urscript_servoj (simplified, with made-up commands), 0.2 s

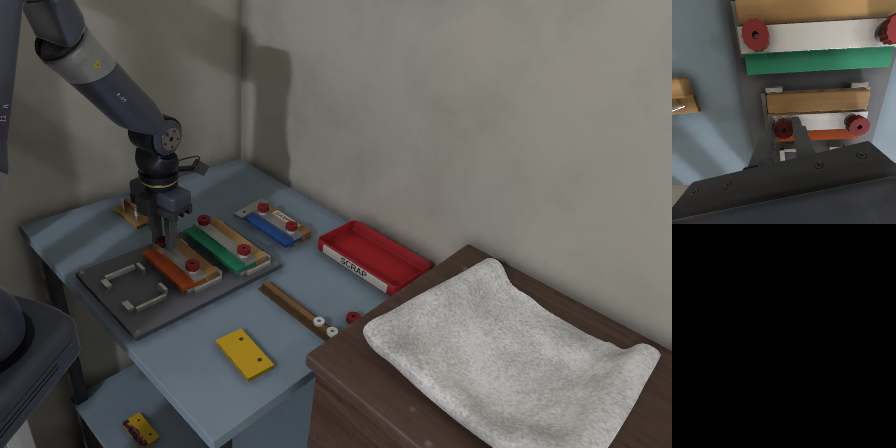R joints 22 33 108 0 40 -2, 394 -133 56, 0 0 -100, -34 -94 0, 25. Torso joints 531. Camera -380 -543 652, 84 9 -53, 17 -98 10
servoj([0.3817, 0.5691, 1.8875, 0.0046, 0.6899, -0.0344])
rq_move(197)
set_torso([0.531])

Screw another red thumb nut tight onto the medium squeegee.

servoj([0.3827, 0.5699, 1.8881, 0.0045, 0.6826, 0.4779])
rq_move(255)
